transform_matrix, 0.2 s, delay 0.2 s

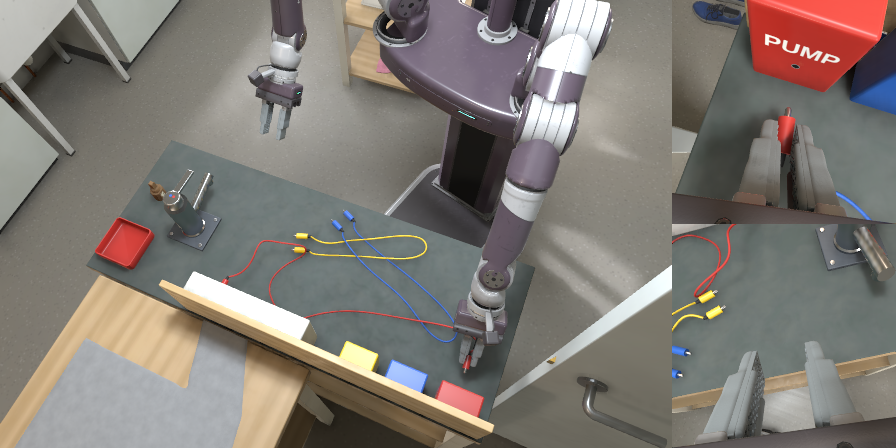R 434 -276 186, 62 17 -76, 25 -97 -1, 34. L 543 377 67, 52 23 -82, 41 -91 1, 13. Base. Camera 828 396 1163, -28 -36 -89, -66 75 -9
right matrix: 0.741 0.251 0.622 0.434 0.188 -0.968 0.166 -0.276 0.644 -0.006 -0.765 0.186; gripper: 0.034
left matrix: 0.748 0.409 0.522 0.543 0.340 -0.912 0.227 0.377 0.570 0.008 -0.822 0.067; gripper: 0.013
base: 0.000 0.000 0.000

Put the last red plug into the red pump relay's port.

right matrix: 0.741 0.250 0.623 0.434 0.188 -0.968 0.166 -0.276 0.644 -0.006 -0.765 0.186
left matrix: 0.738 0.294 0.608 0.550 0.231 -0.956 0.182 0.387 0.634 0.006 -0.773 0.062; gripper: 0.000
